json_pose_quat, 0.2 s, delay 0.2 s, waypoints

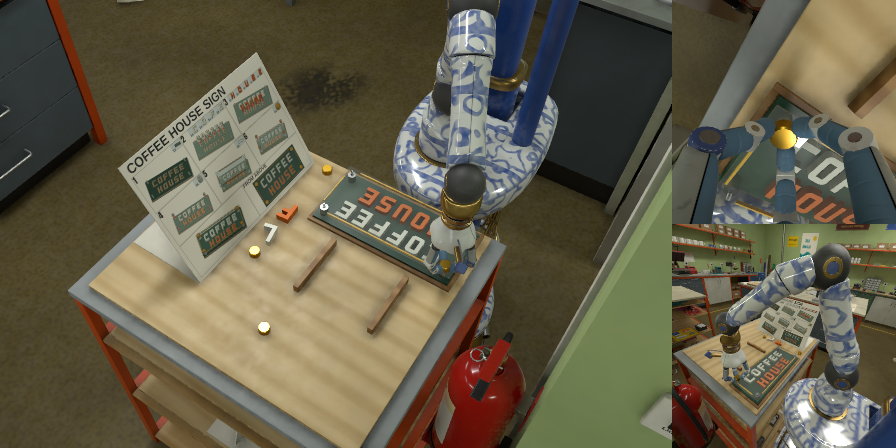R 418 170 65, -1 0 -100, 8 -100 0, 18, tips 0 -17 146, 15 8 145, -14 10 146. Base. Camera 1220 398 1209, -53 -33 -79, -54 84 1
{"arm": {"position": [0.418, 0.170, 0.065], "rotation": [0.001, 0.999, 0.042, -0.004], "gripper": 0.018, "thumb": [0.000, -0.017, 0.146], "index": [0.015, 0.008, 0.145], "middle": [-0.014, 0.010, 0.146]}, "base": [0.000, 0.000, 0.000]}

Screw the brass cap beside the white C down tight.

{"arm": {"rotation": [0.001, 0.997, 0.071, -0.004], "gripper": 0.004, "thumb": [0.000, 0.005, 0.133], "index": [-0.013, -0.002, 0.127], "middle": [0.009, -0.013, 0.126]}, "base": [0.000, 0.001, 0.000]}
